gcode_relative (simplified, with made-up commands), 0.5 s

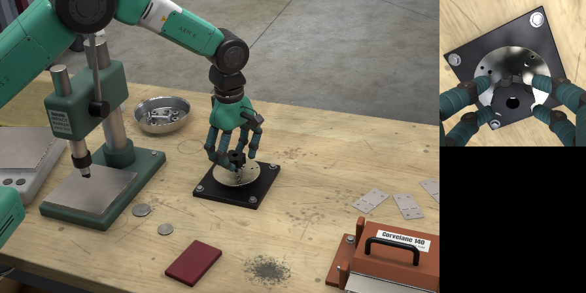R 435 -447 72, 0 0 -100, -83 55 0, 42, tips 19 -30 146, 18 28 145, -18 30 146, -18 -28 145. Camera -597 -738 818, 79 25 -55, 24 -97 -9

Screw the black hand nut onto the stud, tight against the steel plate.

G91 G1 X24.7 Y22.1 Z1.9 A-0.1 B0.0 C4.9 S46.0
M100 (thumb) 0.3 1.1 0.7
M100 (index) 0.0 -1.6 0.2
M100 (middle) 0.0 -2.6 0.7
M100 (ring) 0.0 2.9 0.3
